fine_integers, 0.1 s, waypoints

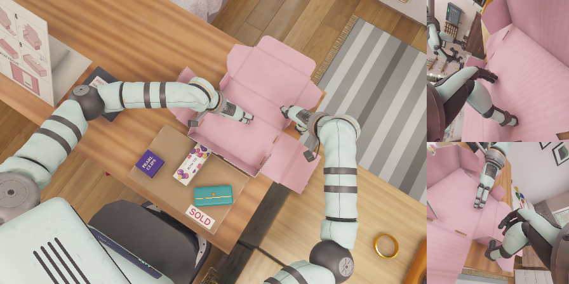R 604 -175 87, 9 1 -100, 33 94 4, 19, tips 14 17 91, 14 61 91, 5 36 63. L 558 -16 11, 26 3 -96, -24 97 -4, 81, tips 12 12 101, 18 -89 104, 3 -90 105. Base. Camera 227 -119 976, 23 11 -97, 53 -85 2
60371,-17453,8680,5063,30117,417,1870,1381,1709,9087,1392,6050,9136,529,3628,6272,55833,-1636,1104,-3499,28512,-83,8060,1174,1155,10080,1791,-8868,10391,346,-8954,10507,0,0,0

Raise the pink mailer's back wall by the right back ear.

62936,-17340,8396,3203,30552,-277,1784,1388,1657,8990,1392,5850,9036,529,3628,6171,55930,-1397,-478,-3594,28550,162,7267,1653,634,10192,2152,-7355,10730,354,-8964,10513,-18,14,0
